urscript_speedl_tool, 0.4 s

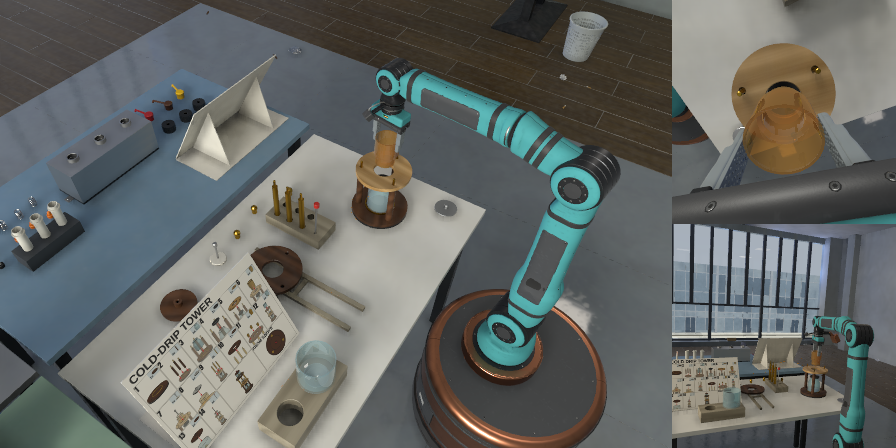R 176 1043 1248, 0 100 0, -74 -1 67, 72. Base. Camera 1340, 2 75 66, 100 -2 0

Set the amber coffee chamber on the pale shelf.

speedl(in_tool([0.000, -0.003, 0.091, 0.00, 0.00, 0.00]), a=5)
rq_move(114)
set_base([0.000, 0.000, 0.000])
